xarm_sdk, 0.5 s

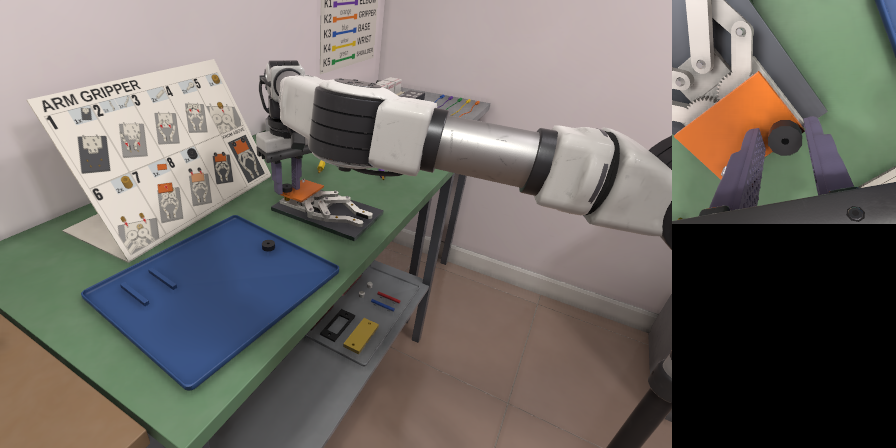R 868 -135 55, 0 0 -100, 39 92 0, 32. Base. Camera 362 499 467, 43 -73 -53, -85 -53 4
arm.set_servo_cartesian([868.0, -135.1, 54.9, -179.9, 0.3, 157.2])
arm.set_gripper_position(249)
base.move(0.0, 0.0, 0.0)

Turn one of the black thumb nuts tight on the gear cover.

arm.set_servo_cartesian([868.5, -134.4, 55.0, -179.6, -0.2, 219.8])
base.move(-0.1, 0.0, 0.0)
